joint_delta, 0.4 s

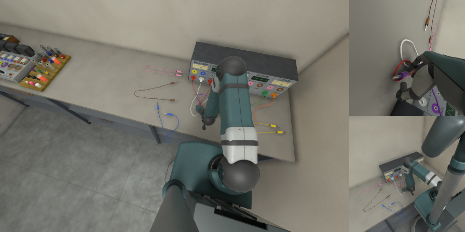R joints -15 69 123 -60 -65, 497 89 861, 55 -42 -72, 47 87 -15, 21, tips 17 22 107, 17 72 108, 7 43 75. Torso joints 827. Base. Camera -2 189 1756, 40 11 -91, 26 -96 0

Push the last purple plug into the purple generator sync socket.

R498513490498502500i500500500m500500500 B500500500
